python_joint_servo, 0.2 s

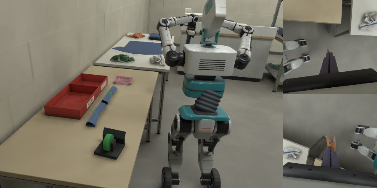R joints 122 24 -94 84 115 -92 -28, 486 -66 287, 14 12 -98, -99 1 -14, 2. L joints 126 13 -100 77 115 -97 -28, 487 54 287, 14 7 -99, 99 -1 14, 2. Torso joints 294. Base. Camera -1531 514 770, 91 -4 -42, -2 -100 5
right.servo_j([2.129, 0.410, -1.644, 1.463, 2.000, -1.601, -0.493])
right.gripper.move(0.002)
left.servo_j([2.195, 0.228, -1.743, 1.341, 2.008, -1.690, -0.496])
left.gripper.move(0.002)
torso.move(0.294)
base.move(0.000, 0.000, 0.000)

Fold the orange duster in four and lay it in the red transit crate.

right.servo_j([2.128, 0.407, -1.642, 1.462, 2.000, -1.602, -0.496])
right.gripper.move(0.000)
left.servo_j([2.195, 0.231, -1.743, 1.344, 2.008, -1.690, -0.497])
left.gripper.move(0.000)
base.move(0.008, 0.000, 0.097)
